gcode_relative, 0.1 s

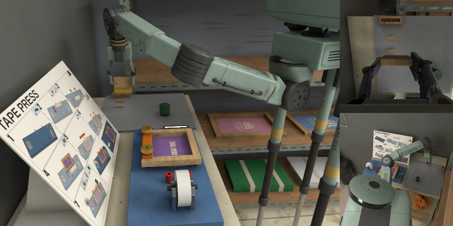R 694 -367 984, -5 -22 -97, -97 25 -1, 69. Base. Camera 864 661 1311, -31 -86 -42, -94 34 0

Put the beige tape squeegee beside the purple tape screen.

G91 G1 X-8.8 Y20.8 Z2.3 A0.0 B0.0 C0.0 S57.2
